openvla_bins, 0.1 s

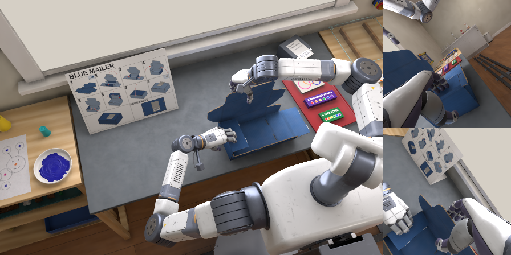R 189 -120 1249, 15 59 79, -63 -56 54, 58, tips 15 10 124, 21 83 125, 4 83 125, -12 83 121, -27 86 109. L 145 72 1391, 45 23 86, -81 51 29, 58, tips 15 -11 125, 21 -83 125, 4 -85 125, -12 -84 122, -27 -82 111. Base. Camera 1349, 0 -46 -89

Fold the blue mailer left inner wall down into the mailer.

127 122 122 128 128 128 153 128 128 128 128 128 128 128 128 128 128 128 128 128 128 128 128 128 128 128 128 128 150 128 128 128 128 128 128 128 128 128 128 128 128 128 128 128 128 128 128
